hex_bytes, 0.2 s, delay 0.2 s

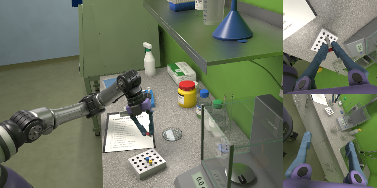R -412 415 375, 60 54 59, 80 -38 -46, 100. L -32 615 855, 25 94 -24, 94 -30 -17, 11. Camera 747, -4 47 88, 100 9 0

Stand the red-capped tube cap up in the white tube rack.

8008008008008008000007777A388C808762655F0D
